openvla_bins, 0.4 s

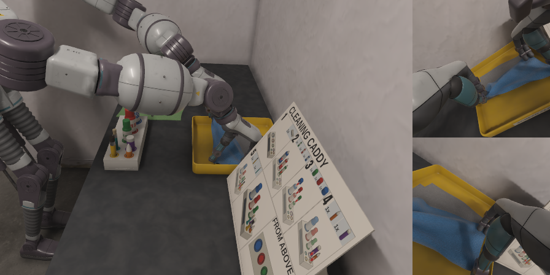R 104 69 984, -13 83 54, 99 10 9, 81, tips 11 -27 145, 30 74 154, 6 75 155. L 27 -91 1129, 3 84 54, -100 4 -2, 0, tips 23 -49 154, 31 -66 156, 6 -57 153. Base. Camera 611, 6 -84 -54

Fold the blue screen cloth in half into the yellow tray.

128 128 128 128 128 128 174 128 128 128 128 128 128 128 128 128 128 128 128 128 129 128 0 128 128 128 128 128 128 128 128 128 128 128 128
